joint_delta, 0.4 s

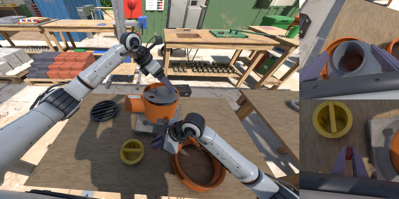R joints 28 21 -50 114 -133 87 -19, 370 20 84, 7 46 -89, 99 -16 0, 16. L joints 68 16 -48 77 -109 82 -9, 604 -6 278, 24 -54 -80, -84 -53 10, 119. Torso joints 401. Base. Camera 150 11 612, 70 10 -71, 14 -99 0

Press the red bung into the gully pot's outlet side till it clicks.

R500500500500500500500484 L493503495528464493605500 B500500500
